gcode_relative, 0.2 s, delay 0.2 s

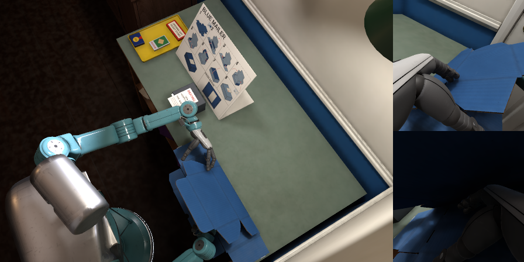R 530 -88 20, 5 95 -32, 100 -4 3, 96, tips 15 -9 124, 21 102 125, 4 103 125. L 552 29 88, -69 -54 -49, -65 76 7, 96, tips 15 9 124, 20 -101 126, 5 -104 125. Base. Camera 339 -324 1407, 20 33 -92, 87 -49 1

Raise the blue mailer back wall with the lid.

T1 G91 G1 X0.0 Y0.0 Z0.0 A0.0 B0.0 C0.0 S95.8
T2 G91 G1 X5.8 Y-0.1 Z4.5 A0.1 B0.6 C0.1 S93.5
